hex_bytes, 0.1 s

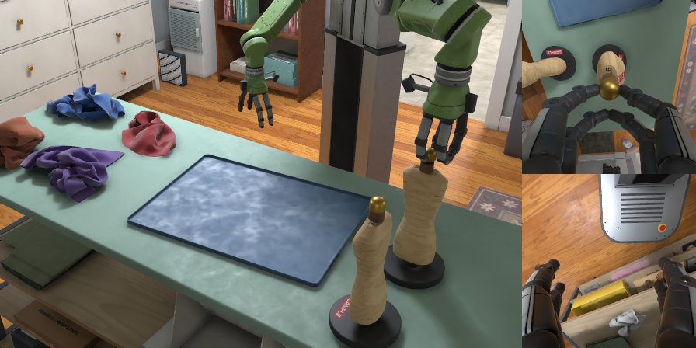R -28 904 1864, 0 100 0, 50 0 -86, 126, tips 18 -74 147, 18 74 147, -18 74 147, -18 -74 147. L 328 561 977, -1 100 0, 65 0 76, 21, tips 18 19 146, 18 -18 146, -18 -6 142, -18 6 142. Base. Camera 1627, -1 52 85, 100 1 0

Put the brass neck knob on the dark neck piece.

8008008008008008000008008008008008008008008008008008008008057CF7FB7FC7F7ABFF438008008008008117FB800800800800800800800800800
